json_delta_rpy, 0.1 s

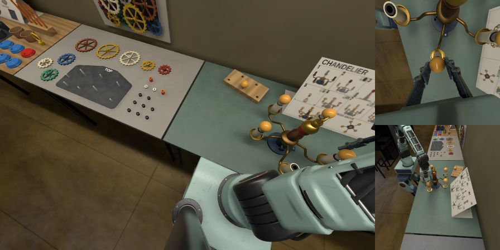R 332 -325 182, 0 1 -100, 98 18 0, 43. Base. Camera -24 161 683, 40 18 -90, 42 -91 0

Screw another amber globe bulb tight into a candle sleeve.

{"arm": {"rotation": {"roll": 0.0, "pitch": 0.0, "yaw": -10.6}, "grip": 0.27}}
